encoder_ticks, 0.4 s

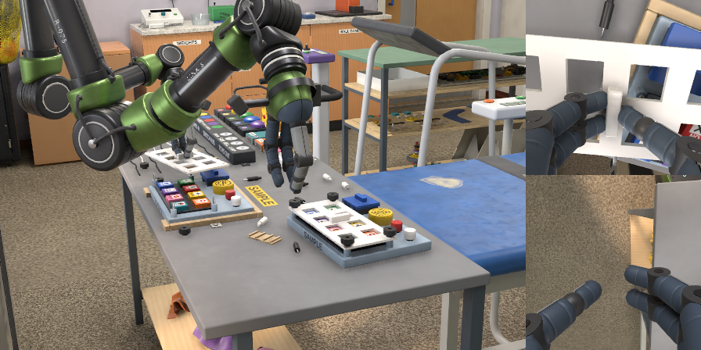R joints 41 10 121 -28 -100 -146, 378 -547 1074, 0 0 -100, -4 100 0, 20, tips 0 -19 145, 12 18 147, -12 18 147. L joints 26 -8 109 41 -106 88, 395 298 893, 0 1 -100, 25 -97 -1, 6, tips 0 12 144, 12 -12 146, -12 -11 146. Torso joints 722. Base. Camera 48 -1457 1387, 29 91 -30, 95 -31 -3
2515,2167,3421,1726,913,389,20,0,-19,145,12,18,147,-12,18,147,2344,1960,3290,2510,839,3055,6,0,12,144,12,-12,146,-12,-11,146,722,0,0,2048

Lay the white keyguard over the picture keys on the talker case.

2515,2167,3420,1727,913,389,20,0,-19,145,12,18,146,-12,18,147,2096,1872,3376,2500,918,3146,0,0,-6,136,12,4,139,-12,4,139,722,0,0,2048
